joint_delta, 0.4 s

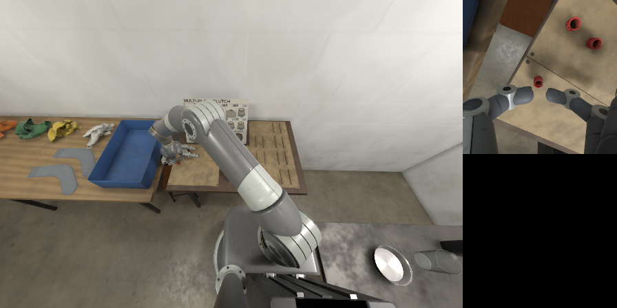R joints -42 61 13 74 -30 55 104, 492 506 43, 0 0 -100, 50 -87 0, 17, tips 0 -21 158, 30 123 158, 0 19 160, -30 120 161. Torso joints 844. Camera 10 159 874, 55 1 -84, 3 -100 0

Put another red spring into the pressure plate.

R497522496489503486504500t500500500i500502498m500500500r500503497
